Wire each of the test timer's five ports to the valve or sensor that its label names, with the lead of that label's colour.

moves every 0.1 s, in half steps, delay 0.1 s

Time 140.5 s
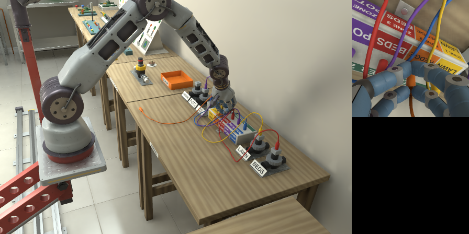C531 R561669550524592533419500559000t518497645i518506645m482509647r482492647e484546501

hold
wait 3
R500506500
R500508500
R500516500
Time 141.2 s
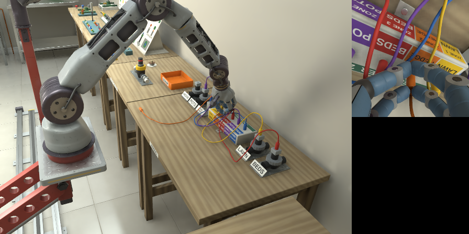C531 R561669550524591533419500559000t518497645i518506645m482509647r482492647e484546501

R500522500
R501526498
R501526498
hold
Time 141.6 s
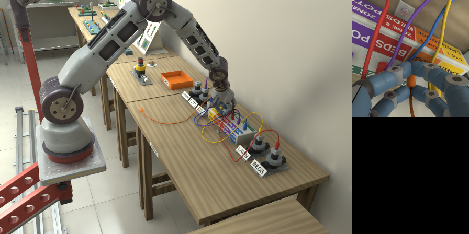C531 R561670551524591533419500558000t518497645i518506645m482509647r482492647e485547501

hold
R500520500
R500514500
R500510500
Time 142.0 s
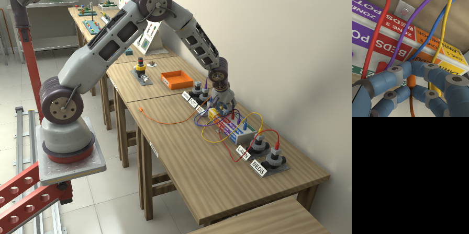C531 R561670551525591534419500558000t518497645i518506645m482509647r482492647e485547501

R500506500
hold
R501506498
hold
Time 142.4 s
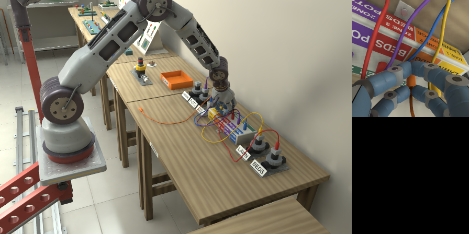C531 R561670551524591533419500559000t518497645i518506645m482509647r482492647e485547501

hold
R501504498t500529479i500458466m500454463r500545463
R501502498t500514491i500475484m500471482r500528482
Rt500495500i500500498m500496497r500503497
R501498498t501495502i500503501m500500499r500499500
R496478494t501491502i500507502m500504500r500495500
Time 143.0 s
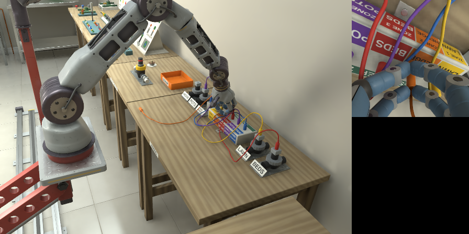C531 R561670550524591533419500558000t518494645i518506645m482509647r482492647e485547501

R490450488499500502500t501488502i500509502m500507500r500491500
R477422476497500503500t500486501i500510501m500510500r500490500
R460408470491500507500t500495500i500501500m500501500r500499500
R438408478479500516500t500498500i500502500m500501500r500499500
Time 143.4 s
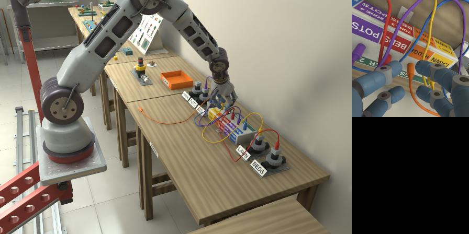C531 R557658547522592531419500559019t519481647i518515647m482517646r482483647e480541498

R422422496469500525500t500500499i500504500m500502500r500497500
R415446515460504532500t500497500i500507500m500506500r500493500
R415466527457510535500m500506500r500494500
R421484538459520534500
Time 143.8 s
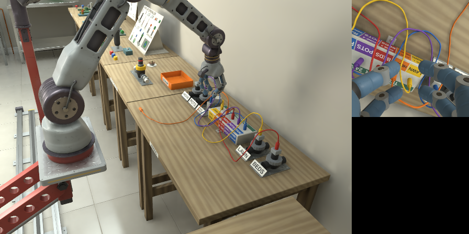C531 R541644546506599508420499560024t519479647i518519647m482519647r482480647e468532498

R427492539464530531500
R436500540471538530500
R443500536477544527500
R449500534480546529500
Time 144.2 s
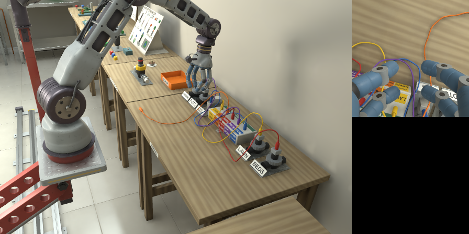C531 R524642553481597485440501580027t519478647i518521647m482522647r482478647e469539511

R451500533484544530500
R452500531486544531500
R453500529488546532500
R454500530492546531500
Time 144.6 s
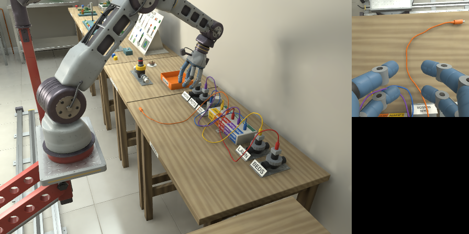C531 R513642560456588485470501595027t519478647i518522647m482522647r482478647e474545516

R455500528494546532500
R456500526498546533500
R457502524500546534500
R455502521502546533500
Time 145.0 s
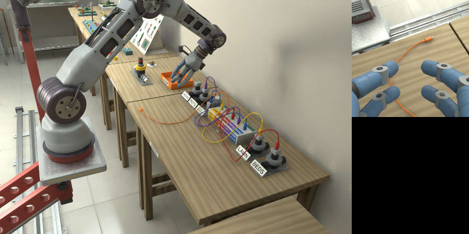C531 R504641565436577498498501600027t519478647i518522647m482522647r482478647e477548516

R455506521505544532500
R456508520508546531500
R457512518509546531500
R454516514513548528500
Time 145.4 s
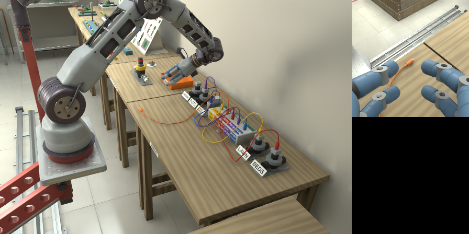C531 R494642570424560524531501595027t519478647i518522647m482522647r482478647e479548513

R451520516512548524500
R447522516512550520500
R445528515511552515500
R442532512508554507500
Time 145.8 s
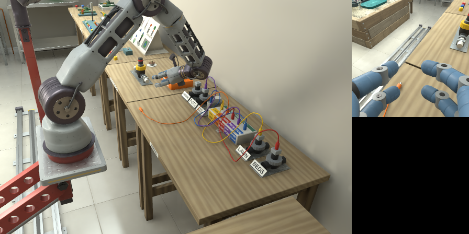C531 R483646575430544555562501578028t519478647i518522647m482522647r482478647e478545509

R439538513505554504500
R430548516502552501500
R425558516500544500500t500503500i500497500m500498500r500502500
R435550514498528499500t500506500i500494500m500495500r500505500
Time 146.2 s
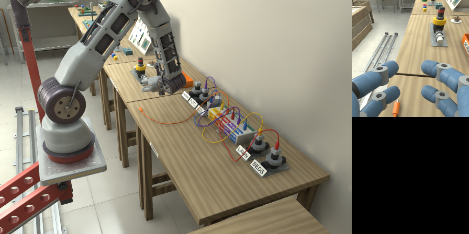C531 R470655579454541579587501549027t519478647i518522647m482522647r482478647e473541509

R455538511498514499500
R476520506t500506500i500494500m500495500r500505500
Rt500505500i500495500m500495500r500505500
Rm500495500r500505500
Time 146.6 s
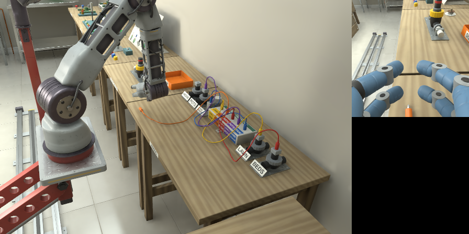C531 R462662580462541583591501541014t519485647i518515647m482517647r482483647e471543516

Rt500505498i500493497m500494498r500506498
Rt500501500i500499500m500498500r500503500
Rr500501500
R501508496500498500500i500502501
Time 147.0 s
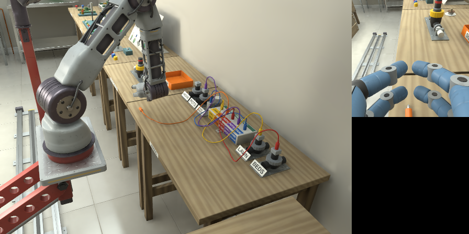C531 R462662580462541583591501541007t519489647i518511646m482512646r482488646e471543516

R502522488501496498500
R505540481503496499500
R506556474502496501500
R505566476500494500500
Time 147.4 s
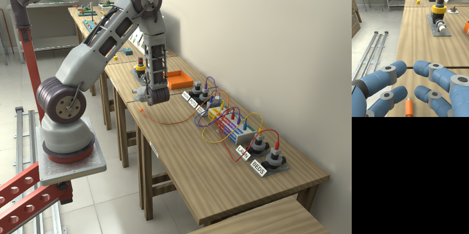C531 R463667578461541582590500543008t519488647i518512647m482513647r482488646e475547517

R505566481
R502558488500498500500
R502544494
R499528502
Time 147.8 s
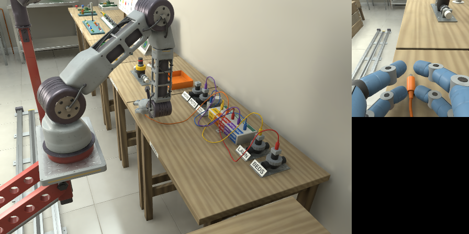C531 R463680574458540582589500545008t519488647i518512647m482513647r482488646e485559519

R495514509
R493504512t500504500i500496500m500497500r500503500
R493500512t500506500i500495500m500495500r500504500
R496500509i500495500m500495500r500504500
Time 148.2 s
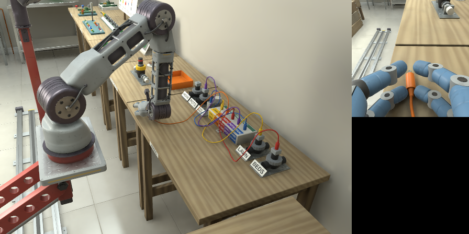C531 R463683576458540582589500545005t519490647i518511647m482512647r482489646e487563522

R497500507t500505500i500495500m500499500r500502500
Rt500505498i500494497m500493497r500507497
Rt500515491i500478487m500477487r500523488
Rt500520488i500472482m500470482r500529483
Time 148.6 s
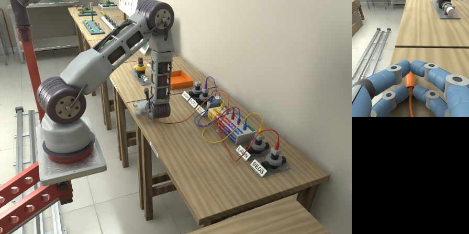C531 R462683577458541581589500545000t519495647i518507647m482510647r482491646e486563523

Rt500522487i500469481m500468481r500532481
Rt499532477i500457464m500454464r500545464
Rt499534474i500454460m500452459r500547460
hold
R502486501
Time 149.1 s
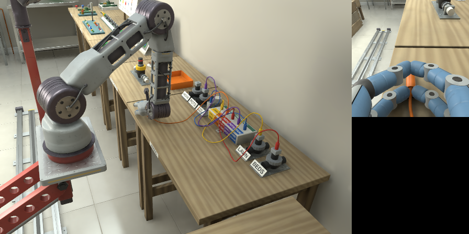C531 R462683577458540581589500545000t518497646i518505645m482509646r482492646e486563523

R503462503
R513430511495496496500t500533475
R526402521486488492500
R532392529475480486500
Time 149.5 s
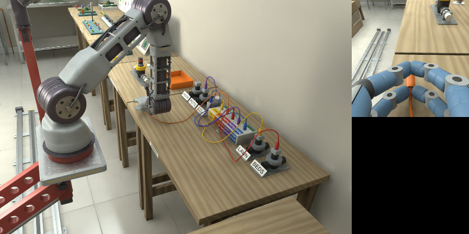C531 R463675578458542581589500546000t518497645i518505645m482509646r482492646e481555520

R532398534467472481500
R533412536464468476500
R538422536464468471500
R541434539465468467500
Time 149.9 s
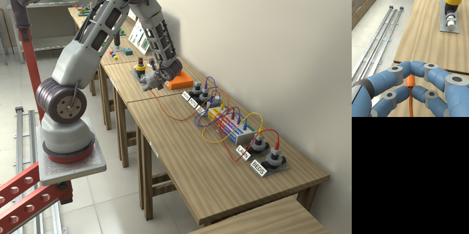C531 R470655584452563561578500562000t518497645i518505645m482509646r482492646e463535512

R547444544466468466500
R552456548467468464500
R556468549469468463500
R559480548473468460500
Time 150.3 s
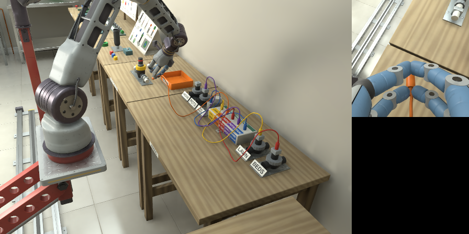C531 R480644592460586532562500579000t518497645i518505645m482509646r482492646e455533515

R561492549475468458500
R561496549478468457500
R562502550480468456500
R563502548483468455500
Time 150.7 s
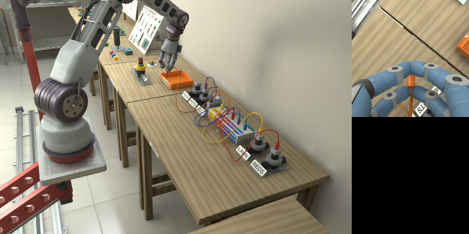C531 R494641602483598508541500591000t518497645i518505645m482509646r482492646e455540527

R564504546486468454500
R566504545488466453500
R572506547491466451500
R581516550495470457500
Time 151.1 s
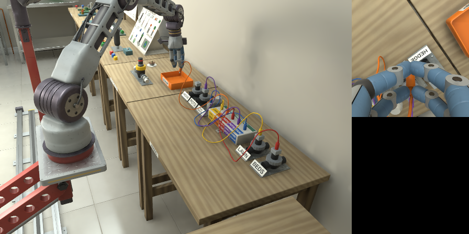C531 R508641612516599497519500598000t518497645i518505645m482509646r482492646e454548536

R590530551498478467500
R579542539500486478500
R554548521
R528538506
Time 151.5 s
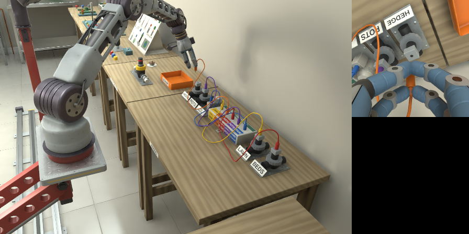C531 R526646622539592499502500600000t518497645i518505645m482509646r482492646e457559544

R513522501
R503506499
hold
hold
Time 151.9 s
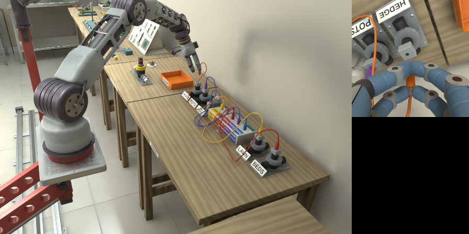C531 R530650623540592500501499600000t518497645i518505645m482509646r482492646e460563546

hold
hold
hold
R495516496498500499500
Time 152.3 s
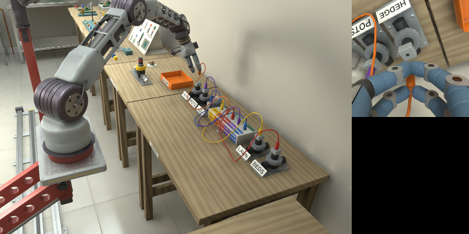C531 R530651623540592500501499600000t518497645i518505645m482509646r482492646e460563546

R490532492
R492538493
R495532496
R498526499
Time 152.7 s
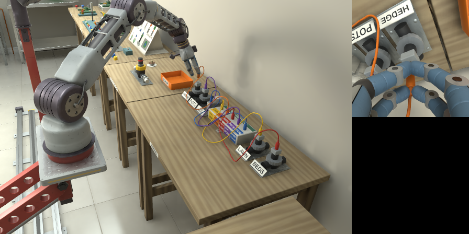C531 R529656622540591499501500600000t518497645i518505645m482509646r482492646e460563547

R500518500
R500512500
R500510500
hold
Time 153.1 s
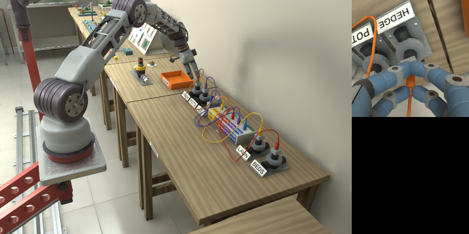C531 R529660622541591500501500600000t518497645i518505645m482509646r482492646e460565547

hold
hold
R501508498499500504500
R501510498
R501518498
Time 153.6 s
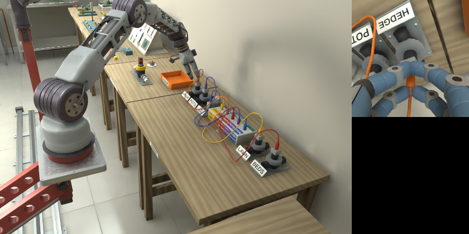C531 R529660622540592499501500600000t518497645i518505645m482509646r482492646e460565547

R499524497
R499528497
R499532497
R501530498
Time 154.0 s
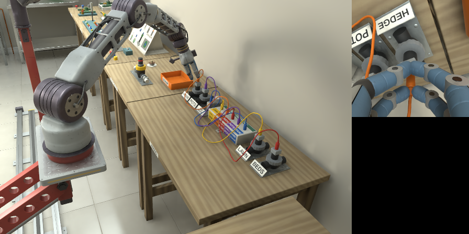C531 R529661622541591500501500600000t518497645i518505645m482509646r482492646e460565548

R501524498
R501518498
R501512498
R501508498
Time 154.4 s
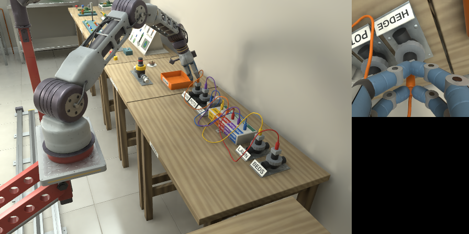C531 R529662622541591499501500600000t518497645i518505645m482509646r482492646e460566548

R501504498
hold
hold
R501502498t500530478i500458466m500455464r500544465
R501500498t500515490i500475484m500472483r500527483
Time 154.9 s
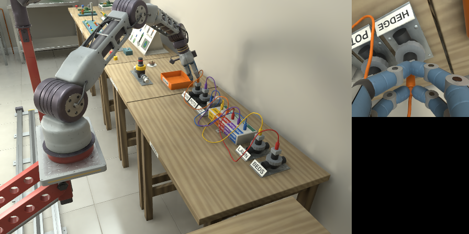C531 R529662622540592499501500600000t518497645i518506645m482509646r482492646e460566548

Rt500495499i500500498m500497497r500503497
R498496499t500495501i500503501m500501500r500499500
R492476499t500493501i500507501m500504500r500495500
R484450498t500492501i500510502m500507500r500491501
R467422496500498500500t500491501i500510501m500509500r500490501
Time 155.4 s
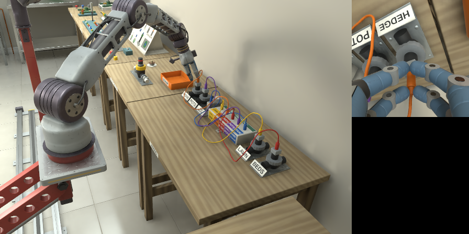C531 R528660622539592499501501600001t518491646i518508646m482511646r482491646e460565547

R450406490500494500500t500498500i500503500m500502500r500498500
R441400471500486500500t500498500i500503500m500502500r500499500
R442412446500480500500t500496500i500505500m500503500r500497500
R448430418500478500500t500491500i500508500m500508500r500492500
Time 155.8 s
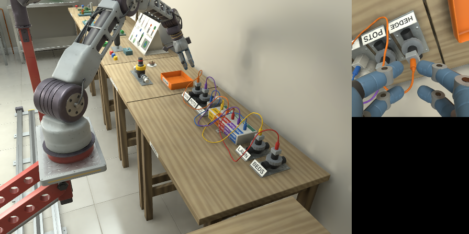C531 R519642619540592501496500600015t518485646i518516646m482516646r482484647e452551540

R456448397499476502500t500489500i500511500m500510500r500489500
R463464383499476502500t500489500i500512500m500512500r500488500
R469474379500474500500t500490500i500511500m500510500r500489500
R470478377498474499500t500494500m500507500r500493500
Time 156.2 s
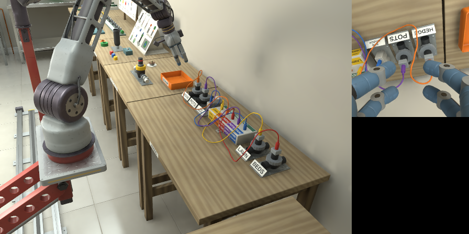C531 R509630599539592509479500598037t518473647i518526646m482526646r482474647e443530520

R472476378497476501500
R472476384499482502500i500501500
R473480391499486502500
R479484415
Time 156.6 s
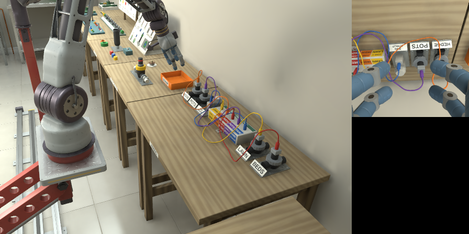C531 R503625574537592515462500593050t518467647i518533646m482532646r482467647e434518498

R486488441
R492494471
hold
hold
